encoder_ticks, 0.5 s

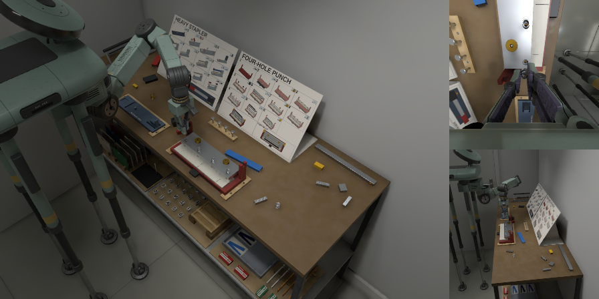R joints -20 109 69 132 63 92 -26, 428 -252 127, 2 0 -100, -100 -1 -2, 11. Torso joints 617. Base. Camera -245 -1169 1201, 48 49 -73, 72 -70 0
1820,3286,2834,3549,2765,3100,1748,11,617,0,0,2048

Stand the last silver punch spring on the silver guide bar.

1836,3253,2877,3562,2815,3084,1735,0,616,0,0,2048
